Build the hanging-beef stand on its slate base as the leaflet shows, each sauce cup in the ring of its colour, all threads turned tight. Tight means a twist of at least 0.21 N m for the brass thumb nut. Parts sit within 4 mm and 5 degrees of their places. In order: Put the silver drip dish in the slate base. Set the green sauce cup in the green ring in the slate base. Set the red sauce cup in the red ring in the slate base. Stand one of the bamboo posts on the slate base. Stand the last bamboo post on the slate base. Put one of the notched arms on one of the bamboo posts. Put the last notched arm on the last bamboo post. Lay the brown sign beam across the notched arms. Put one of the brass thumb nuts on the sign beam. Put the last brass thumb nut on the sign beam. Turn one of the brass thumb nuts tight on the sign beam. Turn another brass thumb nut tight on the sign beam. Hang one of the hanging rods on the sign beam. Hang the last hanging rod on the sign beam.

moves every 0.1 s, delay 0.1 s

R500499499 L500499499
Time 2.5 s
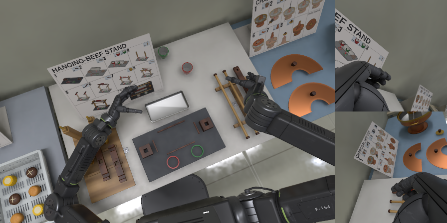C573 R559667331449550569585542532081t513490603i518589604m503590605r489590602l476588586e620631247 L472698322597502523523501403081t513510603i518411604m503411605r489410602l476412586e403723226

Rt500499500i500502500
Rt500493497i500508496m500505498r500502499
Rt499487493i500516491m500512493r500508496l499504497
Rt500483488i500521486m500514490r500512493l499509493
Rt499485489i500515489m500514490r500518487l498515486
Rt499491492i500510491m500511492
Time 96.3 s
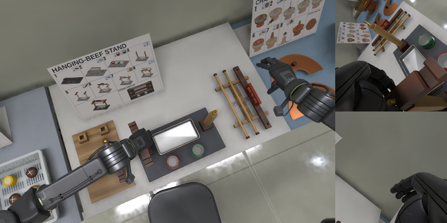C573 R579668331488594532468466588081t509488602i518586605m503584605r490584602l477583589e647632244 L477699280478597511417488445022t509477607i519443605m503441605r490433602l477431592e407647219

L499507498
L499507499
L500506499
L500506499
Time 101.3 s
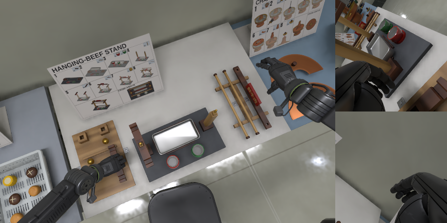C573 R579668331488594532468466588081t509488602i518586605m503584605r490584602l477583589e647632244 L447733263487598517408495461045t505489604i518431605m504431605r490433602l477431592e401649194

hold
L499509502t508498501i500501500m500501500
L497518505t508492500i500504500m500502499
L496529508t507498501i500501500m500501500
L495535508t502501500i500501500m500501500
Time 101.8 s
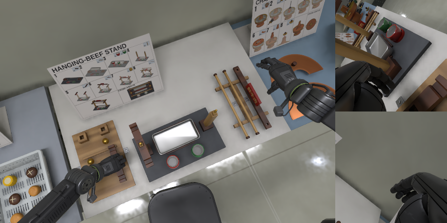C573 R579668330488594532468466588081t509488602i518586605m503584605r490584602l477583589e647632244 L447736263487598517408495461042t510487604i518432605m504432605r490433602l477431592e401650195

L496536507
L497533504
L498526503
L498520501
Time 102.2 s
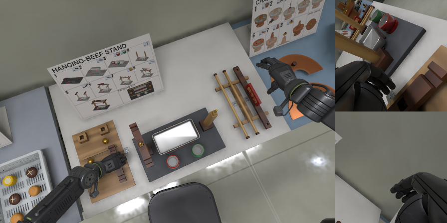C573 R579668331488594532468466588081t509488602i518586605m503584605r490584602l477583589e647632244 L445748266488598517408495461042t512488604i518433605m504433605r490433602l477431592e404658200

L499512500
hold
hold
hold
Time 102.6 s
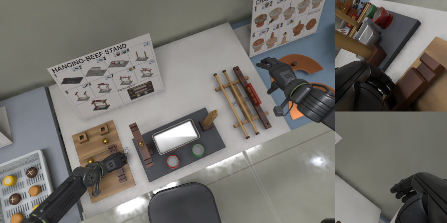C573 R579668330488594532468466588081t509488602i518586605m503584605r490584602l477583589e647631244 L445752267487598517408495461042t512488604i518433605m504433605r490433602l477431592e405660201

hold
Lt502488500i500509500m500510500
Lt502479500i501511500m499511499
Lt503478499i501513499m500513498
Lt503478497i500513498m500513496
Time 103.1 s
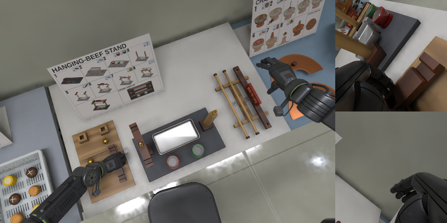C573 R579668330488594532468466588081t509488602i518586605m503584605r490584602l477583589e647631244 L445752267487598517408495461024t514477606i519441606m503441605r490433602l477431592e405660201

Lt503472492i499515496m500514494
Lt502470490m500514494
Lt501469490i499515495
Lt500469490
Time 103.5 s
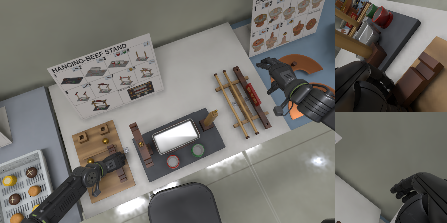C573 R579668330488594532468466588081t509488602i518586605m503584605r490584602l477583589e647631244 L445752267487598517408495461022t514477607i518442606m502443605r490433602l477431592e405660201

hold
hold
L500493500e497493501
L500484500
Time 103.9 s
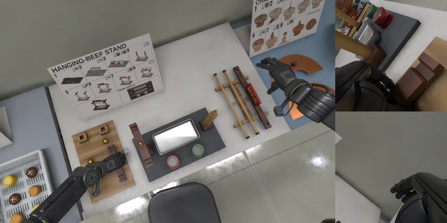C573 R579668330488594532468466588081t509488602i518586605m503584605r490584602l477583589e647632244 L445752266487598517408495461022t513477607i519442605m502443605r490433602l477431592e405660201

R500499499 L500470500
L500458498
L500446498
L500437498
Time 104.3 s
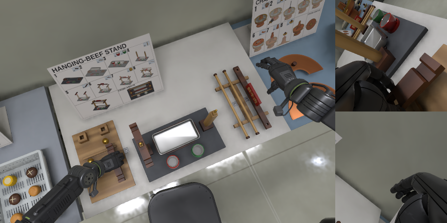C573 R579668331488594532468466588081t509488602i518586605m503584605r490584602l477583589e647632244 L445743267487598517408495461022t513477607i519442605m502443604r490433602l477431592e403655199

L500431499
L501428499500499500500
L501427499
L501426499
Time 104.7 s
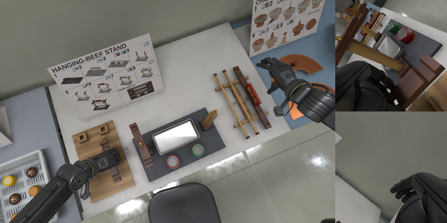C573 R579668331488594532468466588081t509488602i518586605m503584605r490584602l477583589e647632244 L445718267487598517409495460022t513477607i519442605m502443604r490433602l477431592e399643191

L502426499499499501500
L507427501
L519434506e499484509
L533443512499499500500
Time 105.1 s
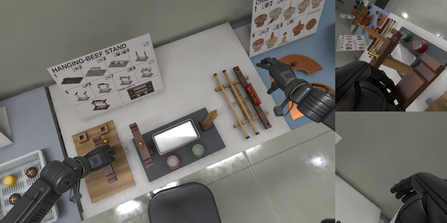C573 R579668330488594532468466588081t509488602i518586605m503584605r490584602l477583589e647632244 L446697267486598517409494459022t513477607i519442605m502443604r490433602l477431592e398638187

L548460519499499500500
L559476523
L565488526500499501500
L567494527
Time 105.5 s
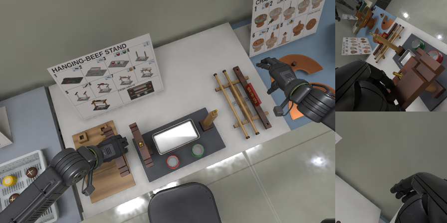C573 R579668331488594532468466588081t509488602i518586605m503584605r490584602l477583589e647632244 L464684275485598515409493458022t513477607i519442605m502443604r490433602l477431592e400637204

L568497527501499500500
L569498527501499500500e535507570
L569498527e541504568
L569499527500499500500
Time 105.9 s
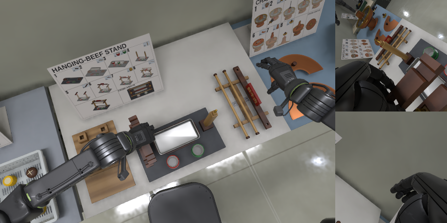C573 R579668331488594532468466588081t509488602i518586605m503584605r490584602l477583589e647632244 L483684283484598515410492457022t513477607i519442605m502443604r490433602l477431592e407639221

L569499527500499500500
L568499527
L568499526501499500500
L568499526
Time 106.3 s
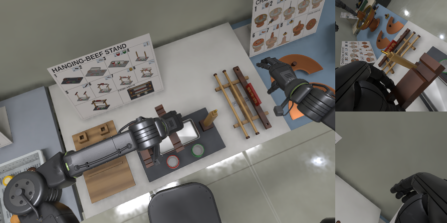C573 R580668331488594532468466588081t509488602i518586605m503584605r490584602l477583589e647632244 L508684294483598514411491456022t513477607i519442605m502443604r490433602l477431592e427641246

L568499526501499500500e562499538
L566499526e565498533
L562501525501499500500e562499526
L557502523501498500500e560500520
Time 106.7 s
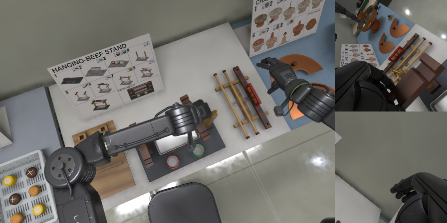C573 R580668331488594532468466588081t509488602i518586605m503584605r490584602l477583589e647632244 L527683302483598513411490455022t513477607i519442605m502443604r490433602l477431592e442640256

L549506519e553502514
L540509516
L527514510
L516516506
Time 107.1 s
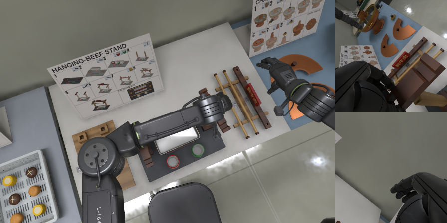C573 R580668331488594532468466588081t509488602i518586605m503584605r490584602l477583589e647632244 L543686309482597513412490454022t513477607i519442605m502443604r490433602l477431592e460640261

L507513502
hold
hold
hold
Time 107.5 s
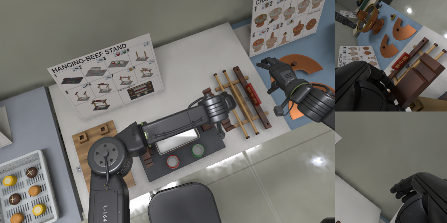C573 R580668331488594532468466588081t509488602i518586605m503584605r490584602l477583589e647632244 L546690310482597514412490454022t513477607i519442605m502443604r490433602l477431592e465643262

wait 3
L498499499
L498499498
L498499498
hold
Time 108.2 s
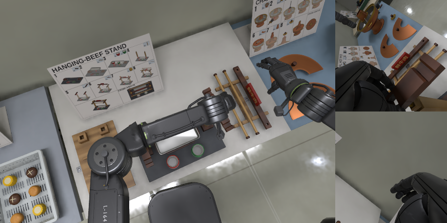C573 R580668331488594532468466588081t509488602i518586605m503584605r490584602l477583589e647632244 L546690310482597514412491454022t513477607i519442605m502443604r490433602l477431592e465643262

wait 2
L499500499499501500500
L499502501497503500500
L499503502496505501500
L500505502497505501500
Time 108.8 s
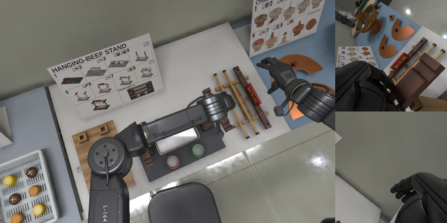C573 R580668331488594532468466588081t509488602i518586605m503584605r490584602l477583589e647632244 L546690310482598512411489456022t513477607i519442605m502443604r490433602l477431592e466643262

L499506501498503501500
L499506500
L499506499
L499506498
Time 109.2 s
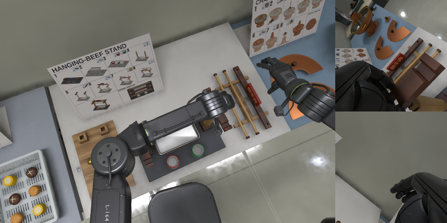C573 R580668331488594532468466588081t509488602i518586605m503584605r490584602l477583589e647632244 L546693311482598510410487459022t513477607i519442605m502443604r490433602l477431592e467644262

L499506498
L499506498
L499506499
L499506499
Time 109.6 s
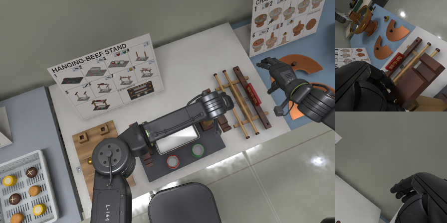C573 R580668331488594532468466588081t509488602i518586605m503584605r490584602l477583589e647632244 L546695311482598510410487459022t513477607i519442605m502443604r490433602l477431592e467645262

L499506499
L500507498
L500507498
L499506498
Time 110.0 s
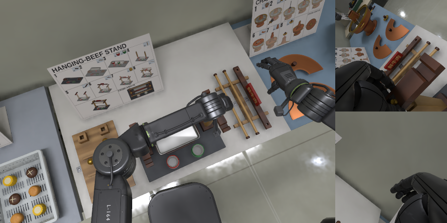C573 R580668331488594532468466588081t509488602i518586605m503584605r490584602l477583589e647632244 L546697311482598510410487459022t513477607i519442605m502443604r490433602l477431592e467647261

L499506498
L499506499
L499506499
L499506499
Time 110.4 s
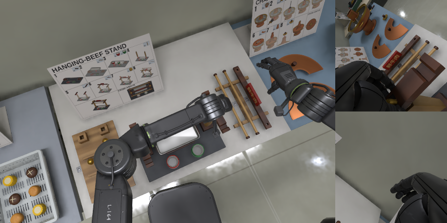C573 R580668331488594532468466588081t509488602i518586605m503584605r490584602l477583589e647632244 L546700311482598510410487459022t513477607i519442605m502443604r490433602l477431592e467648261

L499506498
L500507498
L500507498
L499506498
